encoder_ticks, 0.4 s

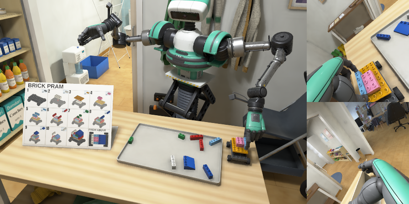R joints 65 62 -33 121 -134 66 -60, 569 -209 436, 65 68 -34, 71 -70 -3, 96, tips 15 -12 123, 21 106 124, 4 106 125, -13 107 122, -28 104 102. L joints 59 118 -82 118 59 -33 55, 334 557 82, 1 0 -100, -87 -50 -1, 39, tips 15 -10 124, 15 -82 125, 7 -45 62, -10 -43 56, -22 -42 51. Torso joints 293. Camera 1230 801 732, -65 -58 -48, -67 74 2
2787,2755,1675,3421,520,2804,1365,96,15,-12,123,21,106,124,4,106,125,-13,107,122,-28,104,102,2720,3388,1113,3394,2721,1674,2674,39,15,-10,124,15,-82,125,7,-45,62,-10,-43,56,-22,-42,51,293

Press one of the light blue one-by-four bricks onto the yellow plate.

2787,2755,1675,3421,519,2804,1365,96,15,-12,123,21,106,124,4,106,125,-13,107,122,-28,104,102,2720,3387,1112,3393,2720,1675,2674,23,17,-39,119,17,-53,119,7,-45,63,-11,-43,56,-21,-41,51,293
